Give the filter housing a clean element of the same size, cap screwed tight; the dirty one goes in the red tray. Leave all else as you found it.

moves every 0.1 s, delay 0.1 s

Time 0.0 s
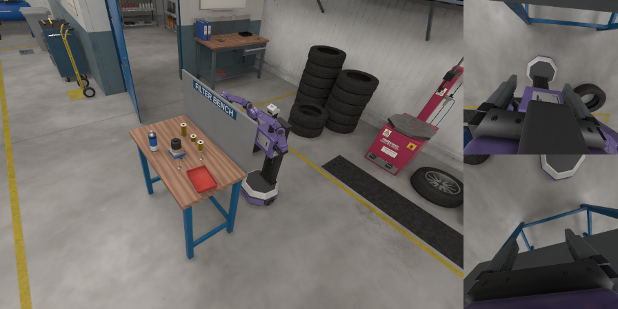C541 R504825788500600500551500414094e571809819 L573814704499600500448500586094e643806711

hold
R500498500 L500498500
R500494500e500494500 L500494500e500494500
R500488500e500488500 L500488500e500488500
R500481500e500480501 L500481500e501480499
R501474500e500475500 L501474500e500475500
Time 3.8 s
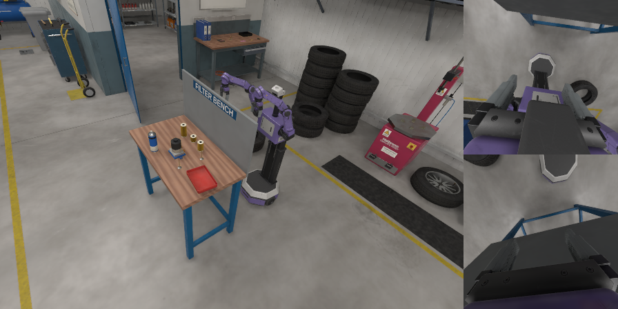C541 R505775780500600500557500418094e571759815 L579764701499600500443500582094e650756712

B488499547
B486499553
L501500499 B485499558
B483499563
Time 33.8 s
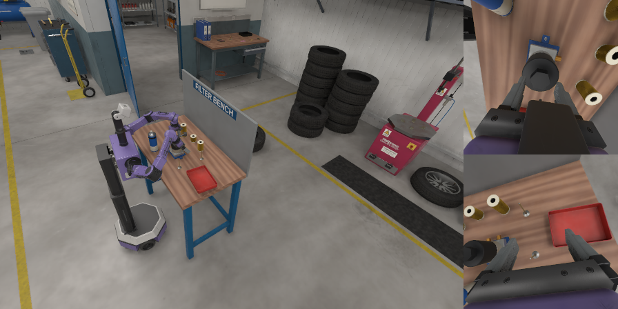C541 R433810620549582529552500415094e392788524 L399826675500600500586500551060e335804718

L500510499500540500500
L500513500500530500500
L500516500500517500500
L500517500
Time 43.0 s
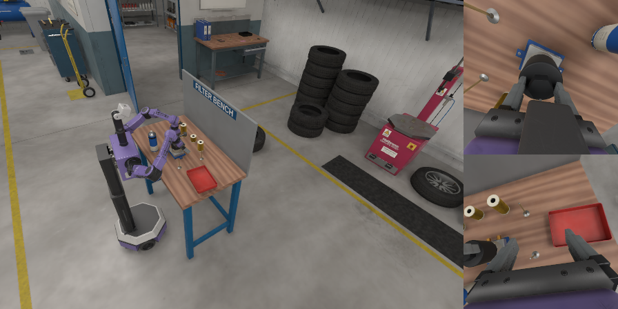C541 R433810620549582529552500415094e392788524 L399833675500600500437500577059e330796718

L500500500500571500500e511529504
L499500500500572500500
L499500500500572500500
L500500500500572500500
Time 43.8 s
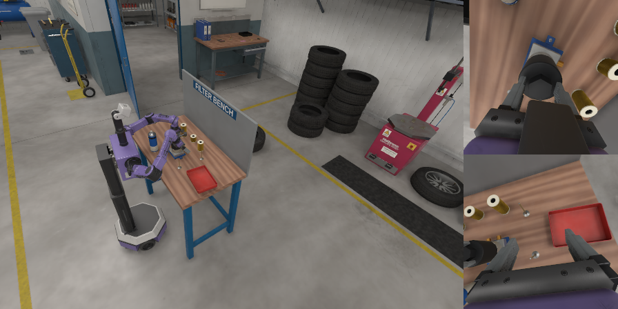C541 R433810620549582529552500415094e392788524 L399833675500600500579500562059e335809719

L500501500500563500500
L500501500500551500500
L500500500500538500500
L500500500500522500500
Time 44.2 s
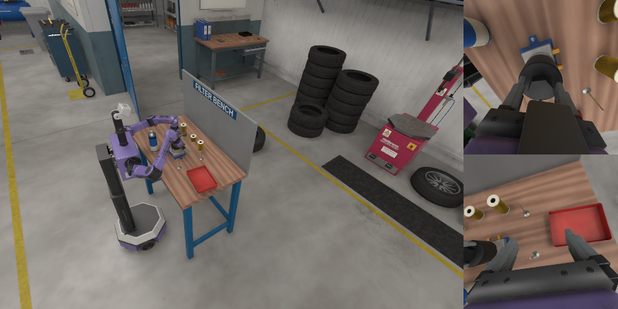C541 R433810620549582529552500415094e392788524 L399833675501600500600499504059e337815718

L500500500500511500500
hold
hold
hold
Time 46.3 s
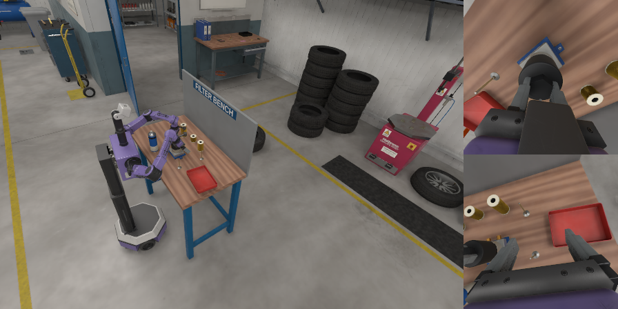C541 R433810620549582529552500415094e392788524 L399833675500600500500500600041e331798719

L500499500500429500500
L500499500500429500500e489472492
L500499500500428500500
L500499500500428500500e490475490
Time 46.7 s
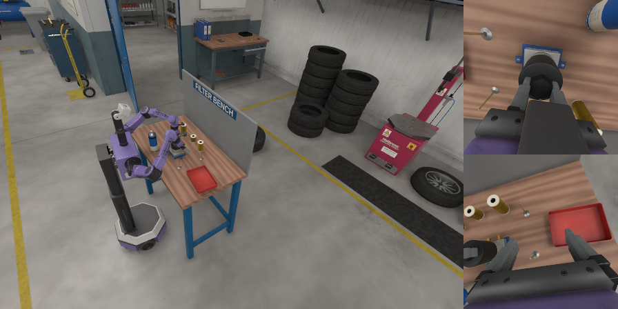C541 R433810620549582529552500415094e392788524 L399833675500600500429500570041e327789716

L500499500500428500500
L500499500500428500500
L500499500500429500500e490475484
L500499500500429500500
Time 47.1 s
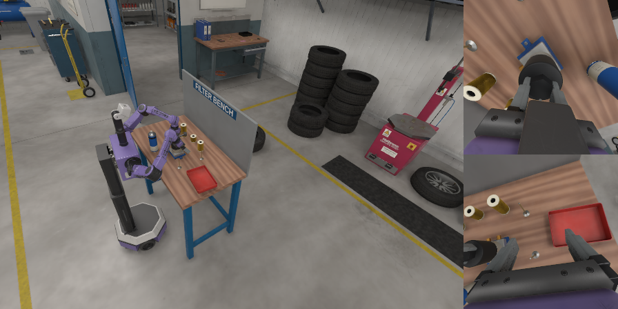C541 R433810620549582529552500415094e392788524 L399833675500600500400500498041e324781712

L500499500500429500500
L500499500500428500500e490477479
L500500500500428500500
L500500500500428500500
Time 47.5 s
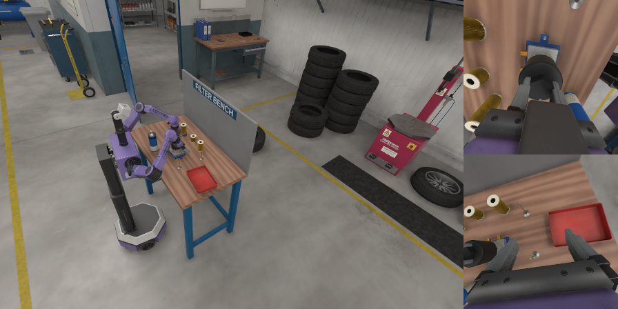C541 R433810619549582529552500415094e392788524 L399833675500600500431500427041e321773705

L500500500500428500500e492480474
L500500500500428500500
L499500500500429500500
L499500500500429500500
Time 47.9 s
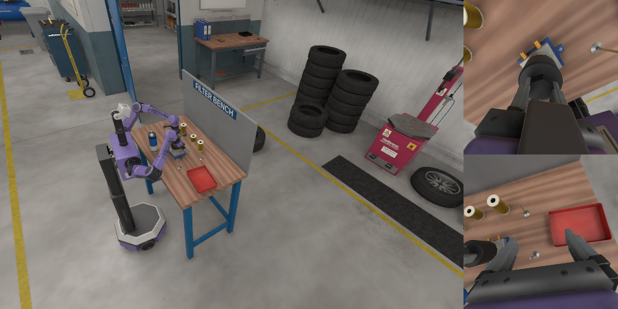C541 R433810620549582529552500415094e392788524 L399833675500600500504500400041e319767696

L499500500500429500500e495486468
L499500500500428500500
L499500500500428500500
L499500500500428500500e498492467
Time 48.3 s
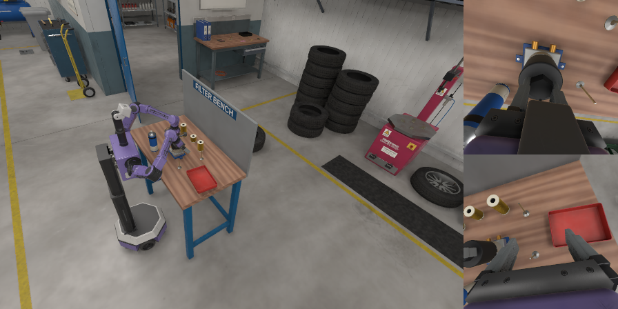C541 R433810620548582529552500415094e392788524 L399833675500600500574499433041e317762685

L499500500500429500500
L500501500500432500500e500497474
L500501500500451500500
L500501500500472500500
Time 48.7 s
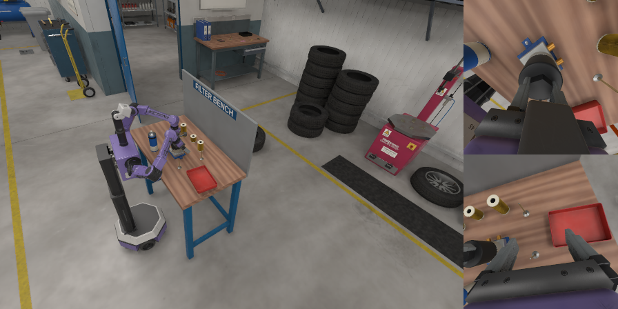C541 R433810619549582529552500415094e392788524 L399833675501600500600499501041e317761676

hold
hold
hold
hold
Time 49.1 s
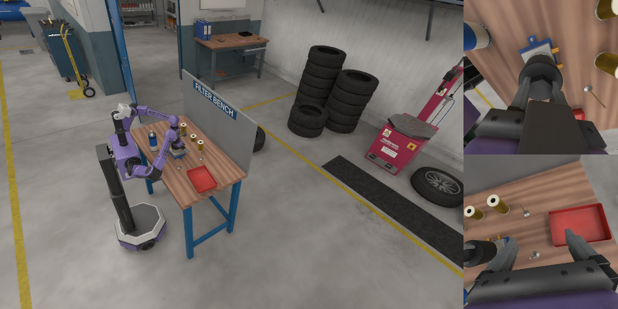C541 R433810619549582529552500415094e392788524 L399833675501600500599499511041e317761675

L499501500500479501500e501500502
L499501500500457501500
L499501500500441501500
L499501500500440501500
L500500500500450501500e501501481
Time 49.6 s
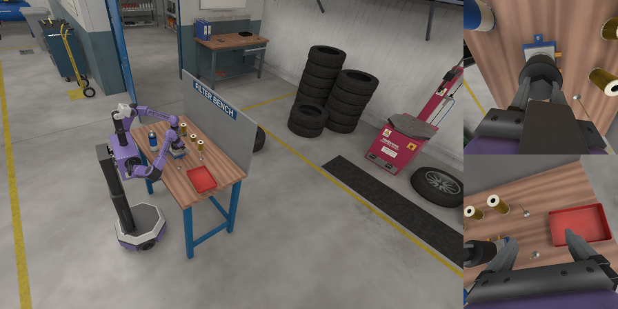C541 R433810619549582529552500415094e392788524 L399833675501600500586499552041e317761671

L500500500500463501500
L500499500500478501500
hold
hold
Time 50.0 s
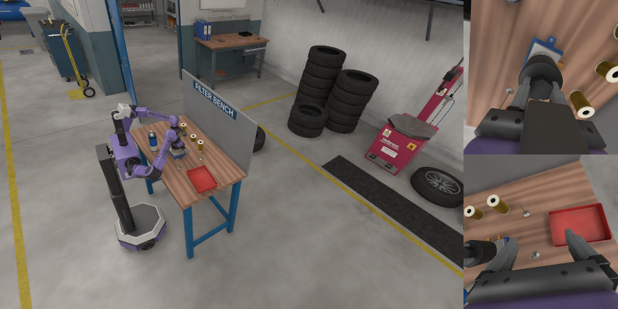C541 R433810620549582529552500415094e392788524 L399833675501600500558500581041e317761667

hold
hold
L500499500500500500518
hold
L499500500
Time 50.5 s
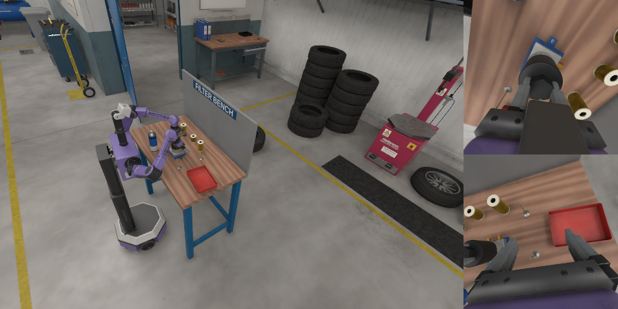C541 R433810620549582529552500415094e392788524 L399832675501600500557499582060e317761667

hold
L499501500500504501500
L500500500500511501500
L500500500500524501500
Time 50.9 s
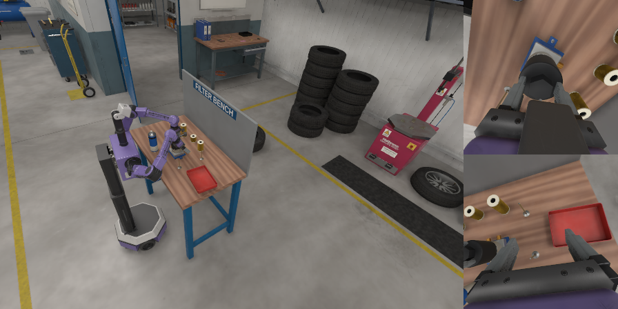C541 R433810620549582529552500415094e392788524 L399833675500600500558500581059e317761668

L500500500500539500500
L500500501500553500500
L500500501499563500500
L500500501500568500500e500503534
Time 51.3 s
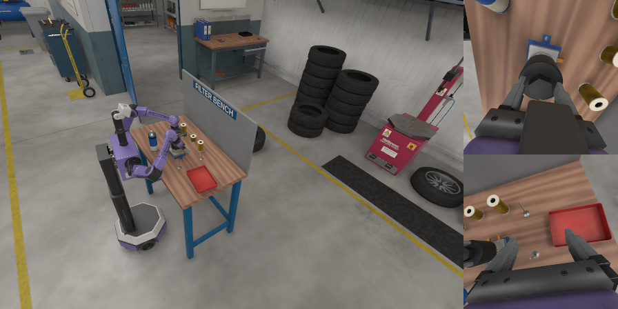C541 R433810619549582529552500415094e392788524 L399833675500600500587500550059e317761674

L500500500500571500500
L500500500500571500500
L500500500500572500500
L500500500499572500500e503510535
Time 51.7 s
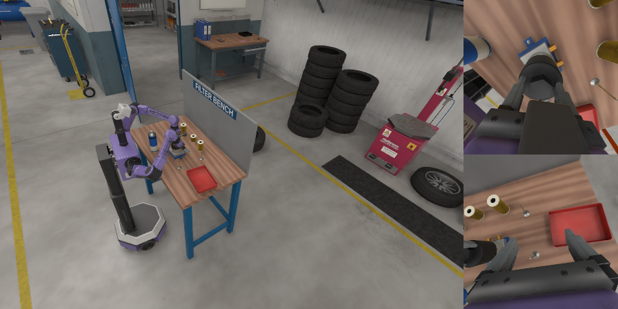C541 R433810620549582529552500415094e392788524 L399833675500600500597500474059e317762685

L500500500500572500500
L499500500500572500500e505515535
L500500500500572500500
L500500500500572500500
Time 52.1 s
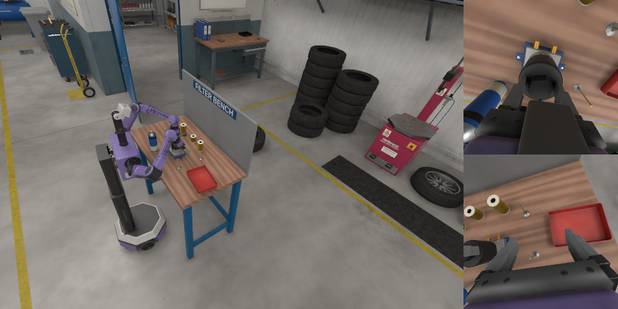C541 R433810620549582529552500415094e392788524 L399833675500600500549500413059e319767696

L500500500500572500500e508519530
L500500500500571500500
L500500500500571500500
L500500501500571500500e509524525
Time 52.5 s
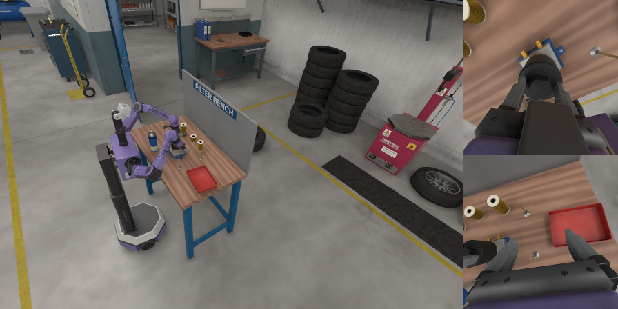C541 R433810620549582529552500415094e392788524 L399833675500600500472500404059e321773705

L500500501500572500500
L500500500500572500500
L500500500500572500500e510526519
L500500500500572500500
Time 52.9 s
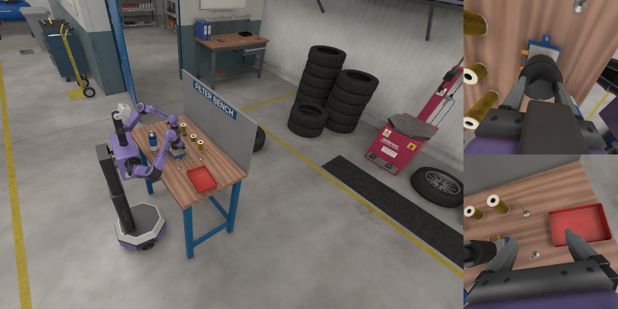C541 R433810620549582529552500415094e392788524 L399833675500600500412500453059e324780712

L500500500500572500500
L500500500500572500500e510527514
L500500500500572500500
L500500500500572500500e511529511
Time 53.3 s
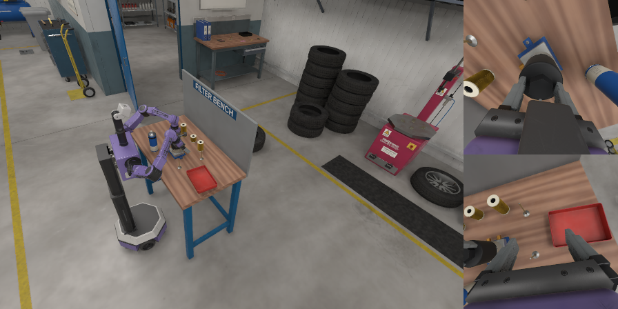C541 R433810620549582529552500415094e392788524 L399833675500600500405500531059e327789716

L500500500500572500500
L500500500500572500500e511529507
L500500500500572500500
L500500500500572500500e511530504
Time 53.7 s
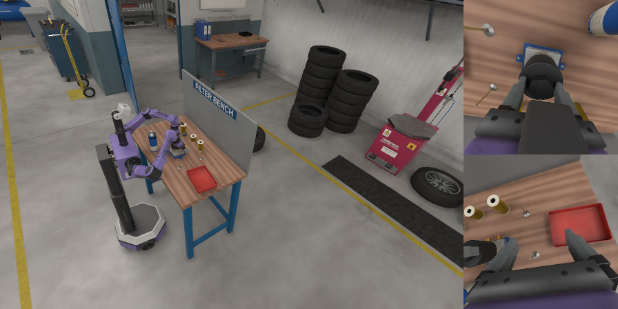C541 R433810620549582529552500415094e392788524 L399832675500600500456500590059e331798719

L500500500500571500500
L500501500500571500500
L500501500500572500500e506518501
L499500500500572500500
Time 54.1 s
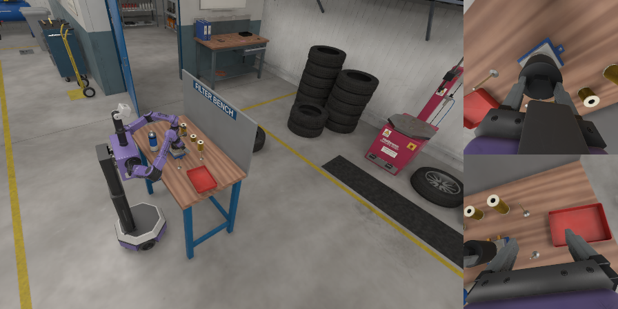C541 R433810620549582529552500415094e392788524 L399833675500600500533500594059e334806719

L499500500500572500500
L499500500500570500500
L500500500500566500500
L500500500500557500500
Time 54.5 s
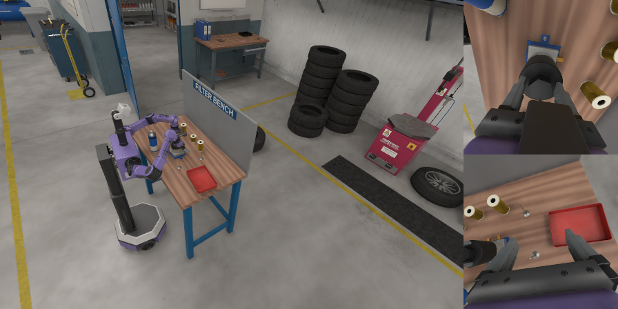C541 R433810620549582529552500415094e392788524 L399833675500600500590500543059e336812719

L500500500500545500500
L500500500500530500500
L500500500500516500500
hold
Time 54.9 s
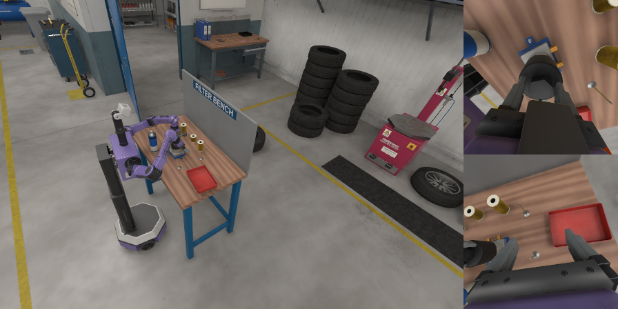C541 R433810620549582529552500415094e392788524 L399833675500600500600500495059e338815718

hold
hold
L500500500500500500460
L500500500500500500460
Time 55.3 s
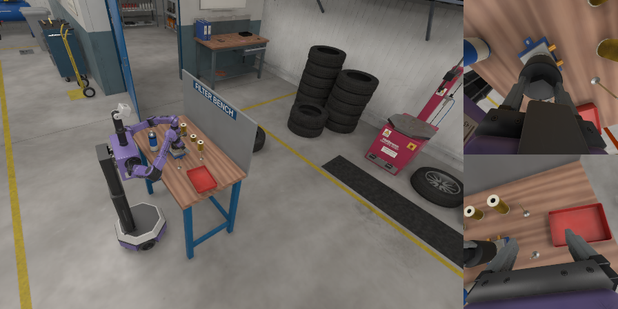C541 R433810620549582529552500415094e392788524 L399833675500600500600500492048e338815718

L500500500500500500460
L500500500500500500490
L500500500500498500490
L500498500500492500490
L500497500500483500500
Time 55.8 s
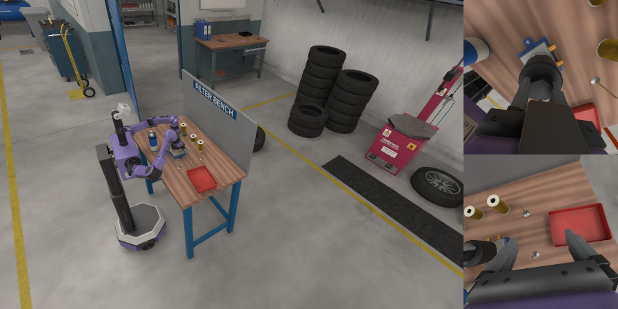C541 R433810620549582529552500415094e392788524 L399833675500600500600500494041e338815718

L500496500500468500500
L500496500500454500500
L500496500500441500500e491476503
L500496500500434500500e490473502
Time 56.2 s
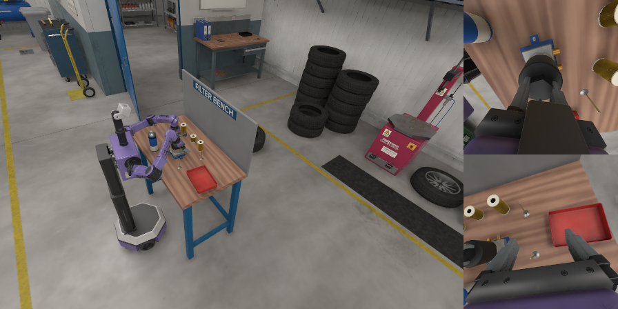C541 R433810620549582529552500415094e392788524 L399833675500600500593500536041e336810719

L500496500500430500500e490473501
L500496500500428500500
L500497500500428500500
L500497500500428500500
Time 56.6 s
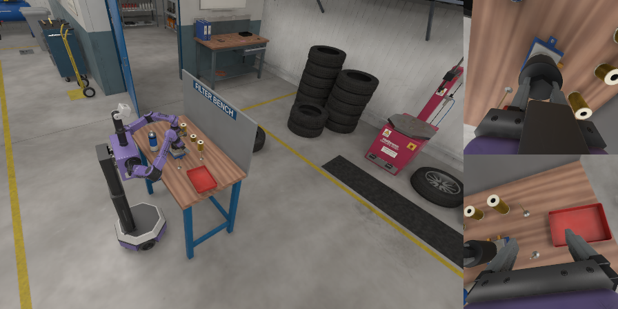C541 R433810620549582529552500415094e392788524 L399832675500600500541500591041e332802719

L500497500500428500500e489470495
L500497500500428500500
L500497500500428500500
L500497500500428500500e489472490
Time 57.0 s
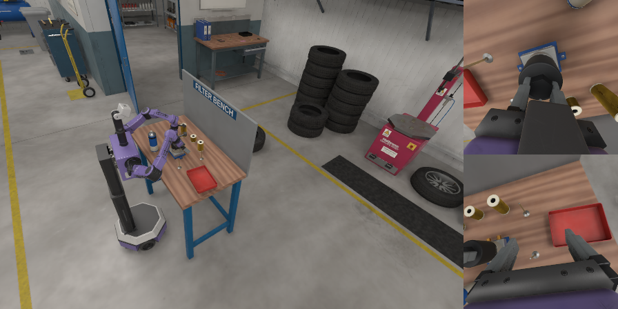C541 R433810620549582529552500415094e392788524 L399832675500600500463500593041e329792718

L500497500500428500500
L500497500500428500500
L500497500500428500500e490473485
L500497500500428500500
